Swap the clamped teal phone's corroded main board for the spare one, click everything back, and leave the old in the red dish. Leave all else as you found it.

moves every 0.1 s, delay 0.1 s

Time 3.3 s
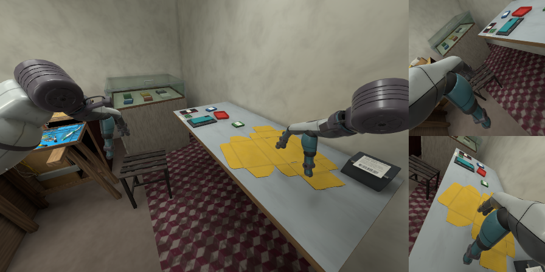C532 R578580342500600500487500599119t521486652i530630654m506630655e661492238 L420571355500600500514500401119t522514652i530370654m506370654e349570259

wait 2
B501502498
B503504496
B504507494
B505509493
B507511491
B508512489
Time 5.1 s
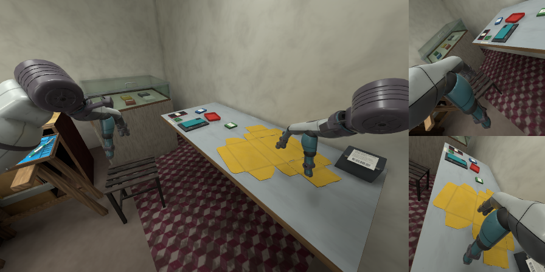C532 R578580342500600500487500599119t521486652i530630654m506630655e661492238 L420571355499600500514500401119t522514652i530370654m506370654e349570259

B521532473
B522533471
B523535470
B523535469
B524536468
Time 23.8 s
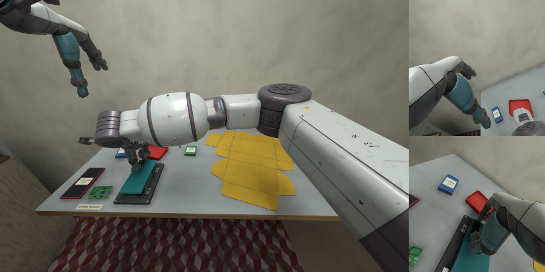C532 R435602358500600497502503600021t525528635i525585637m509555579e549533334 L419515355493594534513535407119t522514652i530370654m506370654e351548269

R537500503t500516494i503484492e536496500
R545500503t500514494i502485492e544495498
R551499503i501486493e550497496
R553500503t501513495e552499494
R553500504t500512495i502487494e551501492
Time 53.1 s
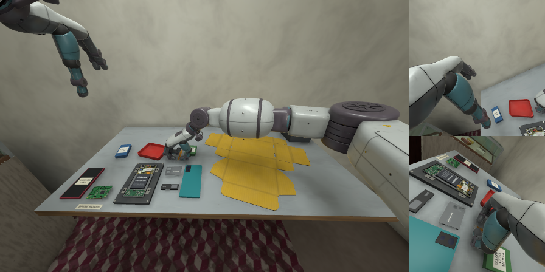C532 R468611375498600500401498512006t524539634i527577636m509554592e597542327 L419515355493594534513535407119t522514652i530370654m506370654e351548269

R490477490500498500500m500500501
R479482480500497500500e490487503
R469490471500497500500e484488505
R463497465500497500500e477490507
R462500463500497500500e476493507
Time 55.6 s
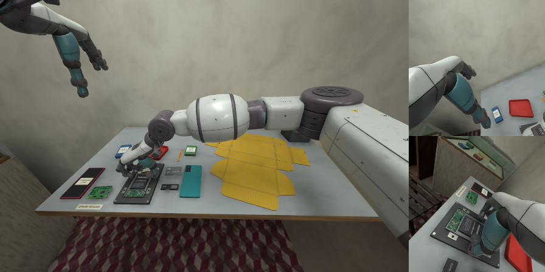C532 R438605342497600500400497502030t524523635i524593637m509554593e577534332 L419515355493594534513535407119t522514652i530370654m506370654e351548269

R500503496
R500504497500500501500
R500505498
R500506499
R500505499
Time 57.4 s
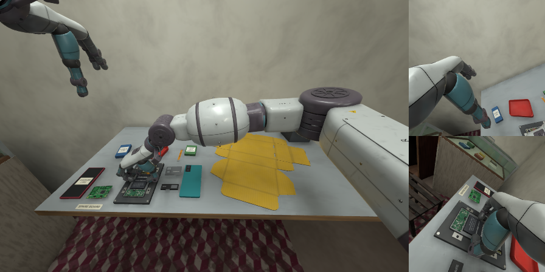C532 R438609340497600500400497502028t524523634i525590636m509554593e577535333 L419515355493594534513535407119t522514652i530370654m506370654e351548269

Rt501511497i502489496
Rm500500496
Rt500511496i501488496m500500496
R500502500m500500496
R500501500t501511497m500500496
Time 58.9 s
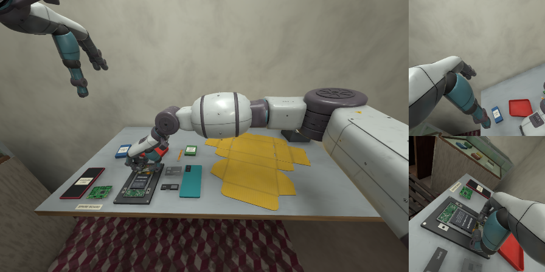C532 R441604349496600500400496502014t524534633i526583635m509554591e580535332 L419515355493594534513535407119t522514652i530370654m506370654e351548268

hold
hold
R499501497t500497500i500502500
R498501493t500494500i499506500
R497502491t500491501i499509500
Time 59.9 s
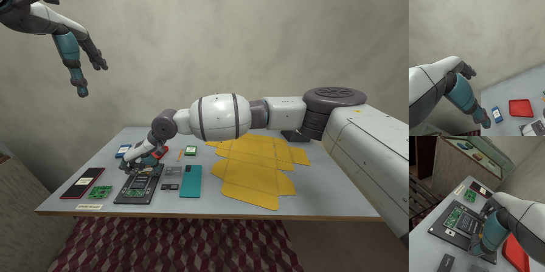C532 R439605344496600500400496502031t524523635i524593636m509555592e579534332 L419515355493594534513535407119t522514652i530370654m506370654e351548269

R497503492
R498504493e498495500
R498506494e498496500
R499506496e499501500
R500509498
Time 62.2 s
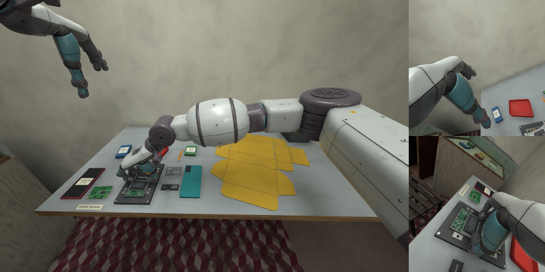C532 R438609340497600500400497502027t524525634i525591636m509555584e577535332 L419516355493594534513535407119t522514652i530370654m506370654e351548268

R505487517t501511497i502490496m500501497
R510490531e507501499
R513495543t501512497i502489496m500501498e507506499
R516499552e504511500
R516500555e503515500
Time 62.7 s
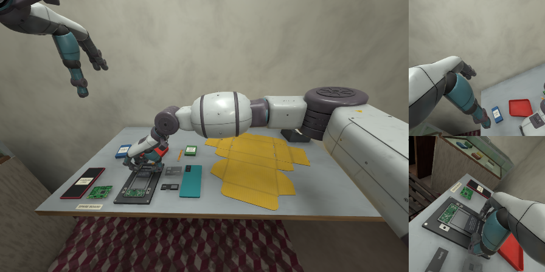C532 R442604352497600500400497502027t524525634i525591636m509556580e580535332 L419515355493594534513535407119t522514652i530370654m506370654e351548269

R517501555e499515501
R517500555e496512501
R516500555e491510502
R516500555e488510502
R516500555e485509502
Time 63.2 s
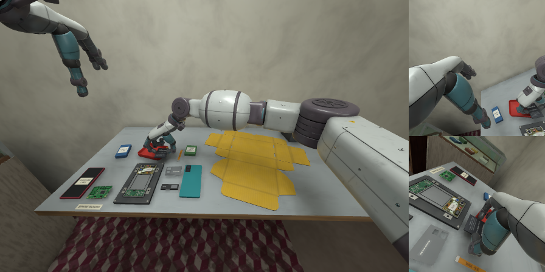C532 R450603380496600499400496502027t524525634i525591636m509556580e578542332 L419515355492594534513535407119t522514652i530370654m506370654e351548269

R516500555e480508503
R516501554e476508503
R515502551e472507503
R511510539e476508501
R507515525e481509501
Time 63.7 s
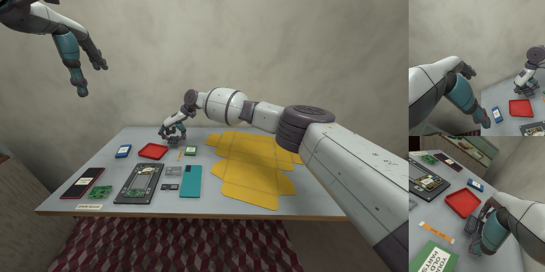C532 R459604408496600499400496502027t524525634i525591636m509556580e567547334 L419515355492594534513535407119t522514652i530370654m506370654e352548269

R503517513e489509500
R501514505e495506500
R500511501
R500506500
R500503500
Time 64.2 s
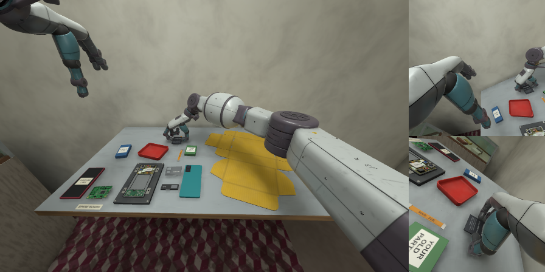C532 R461611416496600500400496502027t524525634i525591636m509556580e561551334 L419515355493594534513535407119t522514652i530370654m506370654e351548269

hold
hold
R500500500t501509497i501492497m500500499
Rt500503499i500497499
Rt500499500i500501500m500500501
Rm500500501
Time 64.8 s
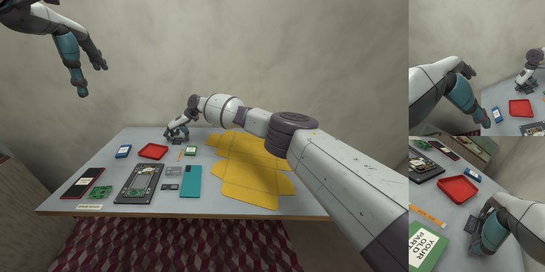C532 R461612416497600500400497502028t525525634i525591636m509556579e561552334 L419515355493594534513535407119t522514652i530370654m506370654e351548269

Rt500498500i500501500
Rt499497502i499503502m500499504
Rt499498501i499502501m500499507
Rt500499501m500500507
R500499500m500500507
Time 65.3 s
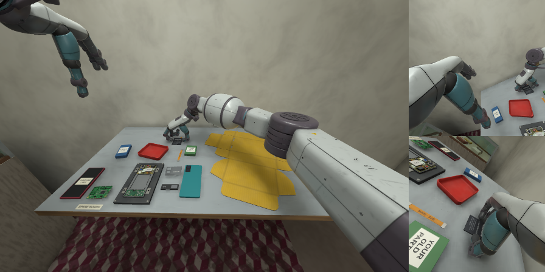C532 R461612416497600500400497502031t524523635i524593637m509555585e561552334 L419515355493594534513535407119t522514652i530370654m506370654e351548269

R500494500m500500506
R499488498m500499505
R497481493500501500500
R494478486
R488483474500502501500e518487500
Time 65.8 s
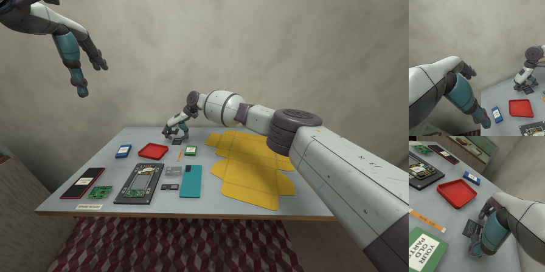C532 R460607414497600500400497503031t524523635i524593637m509554592e563550334 L419515355493594534513535407119t522514652i530370654m506370654e352548269

R481491461500503501500e522488499
R478497455500503501500e522490498
R477499453500503501500e517491498
R478500453e513491498
R477499453499502501500e509489498
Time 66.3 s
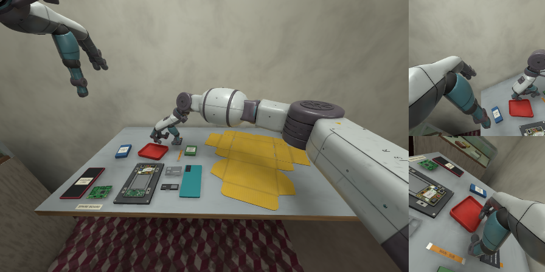C532 R450603393496600501400496508031t524523635i524593637m509554593e572543333 L419515355493594534513535407119t522514652i530370654m506370654e351548269

R478500453499503501500e506489499
R477499453499503501500e503487499
R477500453499503501500e500485499
R478499455500502501500e495484500
R481499461500501501500e494486500
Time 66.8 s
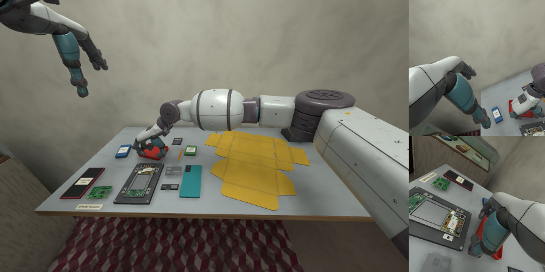C532 R438603369495600501401494513031t524523635i524593637m509554593e575536333 L419515355493594534513535407119t522514652i530370654m506370654e351548269

R486500470500501501500
R492500484
hold
R500500500499500500500
hold
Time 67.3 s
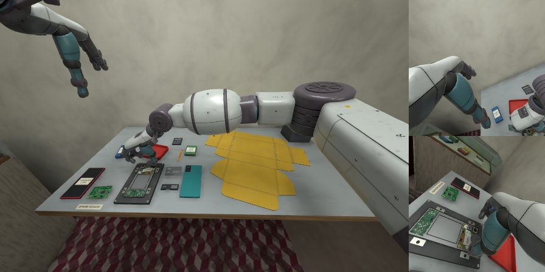C532 R433603358494600501401494514031t524523635i524593637m509554593e572532333 L419515355493594534513535407119t522514652i530370654m506370654e351548269

R500500500t500502498i501498499
R500501498t500505498i501495499
R500502497t500508498i501492499
R499503496t500511499i501490499
R499503496t500508500i501489500
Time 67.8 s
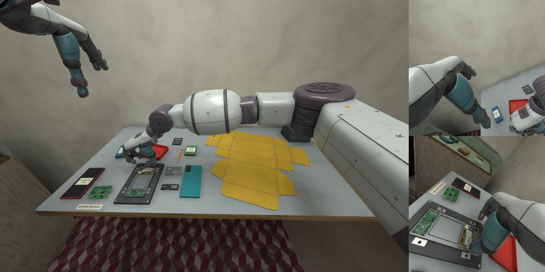C532 R433603357494600501401494514022t524528633i525587636m509554593e572532333 L419515355493594534513535407119t522514652i530370654m506370654e351548269

R499503496t500508500i501489500
R500503496t500506500i501495500
R500504496t500505500i501496500
R500504497t500498500
R500504498t500496499i501495499m500500499
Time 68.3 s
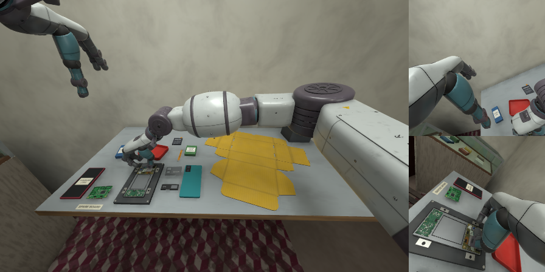C532 R433605355494600501401494514005t524539633i527576636m509554593e572532333 L419515355493594534513535407119t522514652i530370654m506370654e351548269

R500505498t500497500i500499500m500500501
R500505499t500503500
R500505499m500500501
R500505500t500505500
R500505500t500503499i500497499m500500499
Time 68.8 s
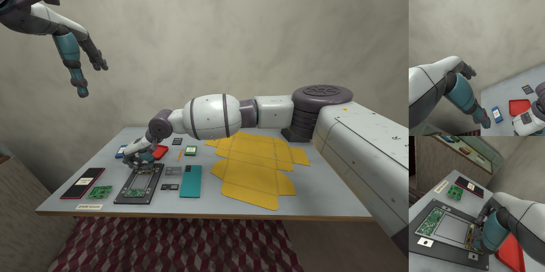C532 R433607355494600501401494514005t524539633i527574635m509554593e572534333 L419515355493594534513535407119t522514652i530370654m506370654e351548269

Rt500501500i500501500
Rt500501500
hold
Rm500500501
hold
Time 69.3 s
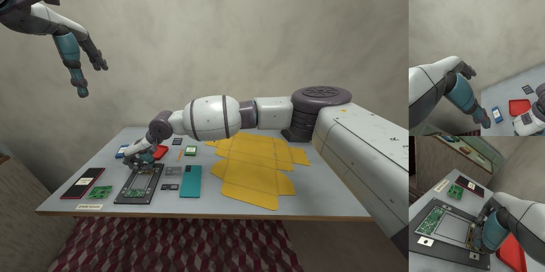C532 R433608355494600501401494514003t524541633i527575635m509554592e572534333 L419515355493594534513535407119t522514652i530370654m506370654e351548269

Rt500502500i500498500
Rt499505500i500495500
R500501500i500495500
Rt500504500i501495500
Rt501503500i501495500
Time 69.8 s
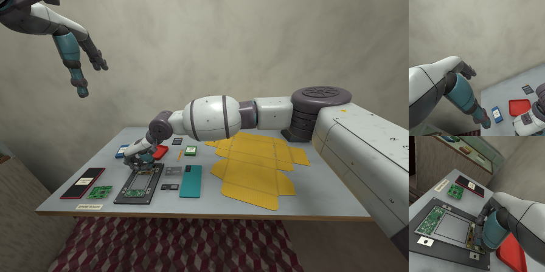C532 R433609355494600501401494514000t524546633i527571636m509554593e572534333 L419515355493594534513535407119t522514652i530370654m506370654e351548269

Rt500499500i500498499m500500499
Rt501502498i500497497m500500497
Rm500499496
Rt501505498i501496498m500499496
Rm500500496
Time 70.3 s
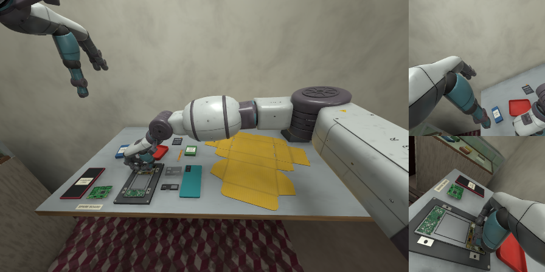C532 R433609355494600501401494514000t524545633i527570635m509554590e572534333 L419515355493594534513535407119t522514652i530370654m506370654e351548269

Rt501504499m500500496
Rm500500496
hold
Rm500500496
hold
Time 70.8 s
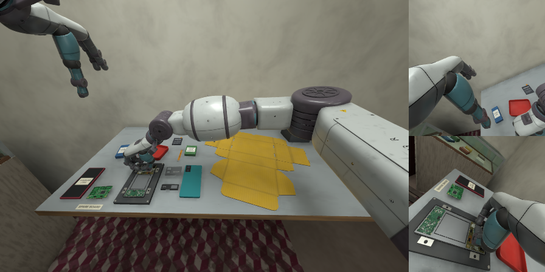C532 R433609355494600501401494514000t524545633i527570636m509553585e572534333 L419515355493594534513535407119t522514652i530370654m506370654e351548269

R500499500
R500497500m500502498
R500495500e498494500
R501493501
R507493504
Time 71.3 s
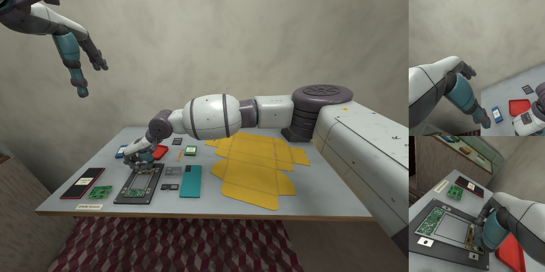C532 R433607355494600501401494514000t524545634i528569635m509555581e572533333 L419515355493594534513535407119t522514652i530370654m506370654e351548269

R515495509
R524498516
R530500520e523504496
R529503519
R523504515t500505498i500497499
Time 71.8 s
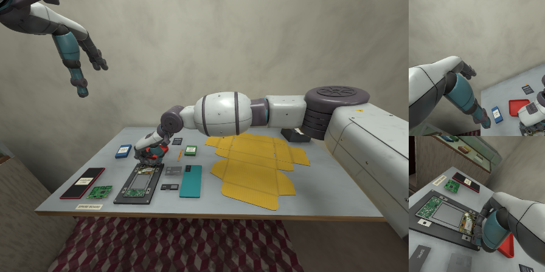C532 R443605362494600501401494514000t524545634i528569635m509555581e580534332 L419515355493594534513535407119t522514652i530370654m506370654e351548268

R515507509
R509508506
R504508503500500499500
R502506502
R500503500
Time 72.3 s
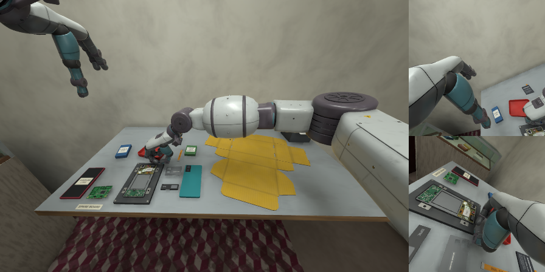C532 R449609365494600501401494514000t524545634i527570636m509555581e586537331 L419515355493594534513535407119t522514652i530370654m506370654e351548269

hold
R500500500
hold
Rt501503498
Rt500501499i500499499
Rt500499500i500501500
hold
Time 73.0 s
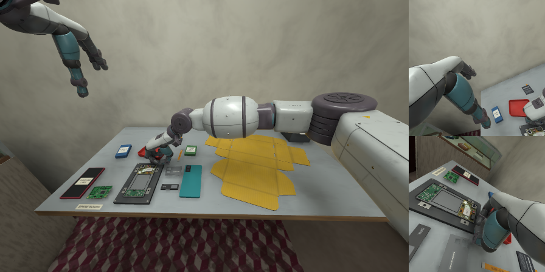C532 R449609365494600501401494514000t524545633i527570636m509555581e586538331 L419515355493594534513535407119t522514652i530370654m506370654e351548269

Rt500499500i500502500
Rt500496500i499504500m500499505
Ri499504500m500500507
Rt501498500m500500507
Rm500500507
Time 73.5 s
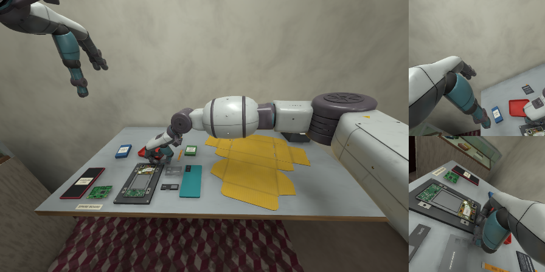C532 R449609365494600501401494514002t523542634i527574636m509555585e586538331 L419515355493594534513535407119t522514652i530370654m506370654e351548269

Ri500500499m500499505
Rm500499504
R499495499
R498490499500499500500
R494486496500497500500e495492501
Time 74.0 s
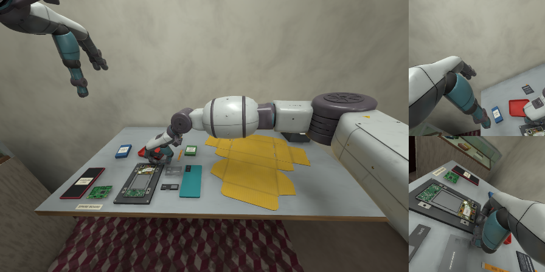C532 R449609365494600501401494514002t524542633i527575635m509554592e586537331 L419515355493594534513535407119t522514652i530370654m506370654e351548269

R489486493500496500500
R483489489500496500500
R481493489500496499500
R487497492
R495499497
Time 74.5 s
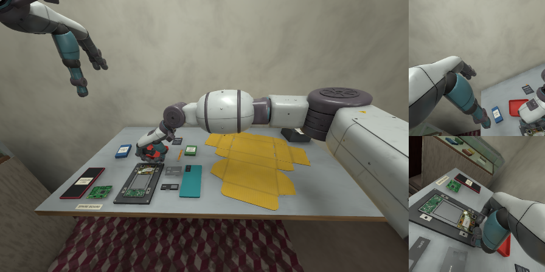C532 R443603361495600500400495508002t524542633i527575635m509554592e580535332 L419515355492594534513535407119t522514652i530370654m506370654e352548269

hold
hold
R499504492t500497500i500504500
R498508484t500493500i499507500e503497499
R499512485t500493500i499507500e503499499
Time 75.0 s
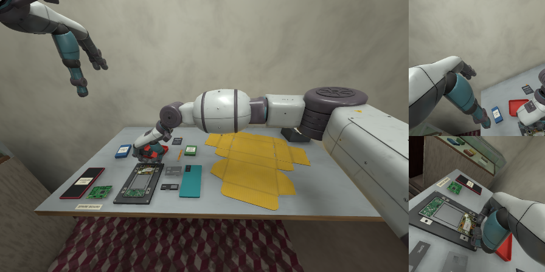C532 R442603360495600500400495508003t524541633i527575635m509554592e579534332 L419515355493594534513535407119t522514652i530370654m506370654e351548269

R500511491e501502500
R500511496e501504500
R500509499
hold
hold
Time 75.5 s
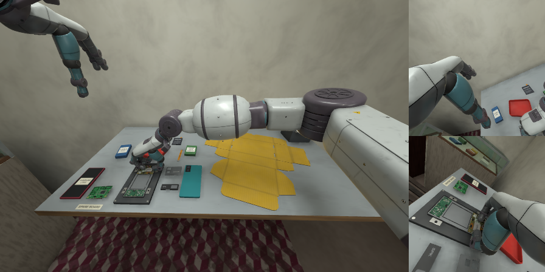C532 R441608355495600500400495508013t524535633i526582635m509554592e580535332 L419515355493594534513535407119t522514652i530370654m506370654e351548269

hold
hold
Rt500502500i500498500
Rt500505500i501495500
hold
Ri501495500
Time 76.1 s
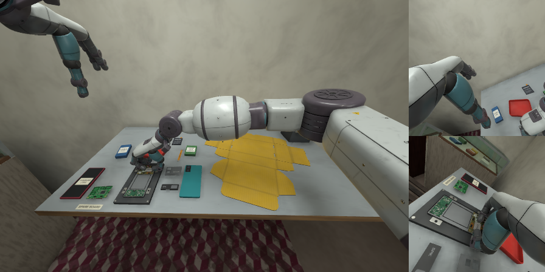C532 R441609355495600500400495508009t524537633i526579635m509554592e579536332 L419515355493594534513535407119t522514652i530370654m506370654e351548269

Rt500498499i500499499
Rt500500498i500497498m500500498
Rt500501498m500499496
Rt500502499i500496499
Rm500500496
